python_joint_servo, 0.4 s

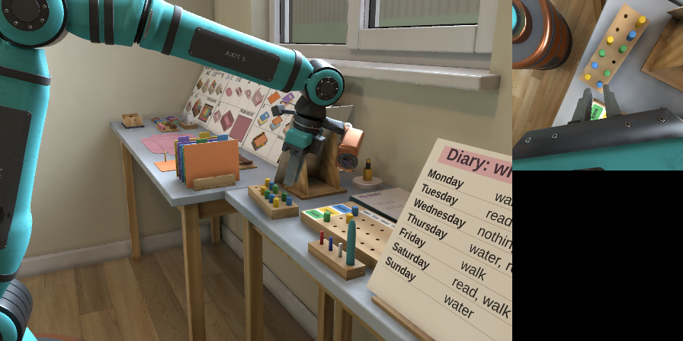R joints 23 11 99 11 82 40, 671 -215 94, -12 25 -96, 91 41 0, 21. Camera -9 -943 404, 60 75 -28, 78 -62 -2
arm.servo_j([0.402, 0.192, 1.725, 0.186, 1.434, 0.696])
arm.gripper.move(0.021)

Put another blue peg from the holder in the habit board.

arm.servo_j([0.398, 0.200, 1.760, 0.192, 1.392, 0.691])
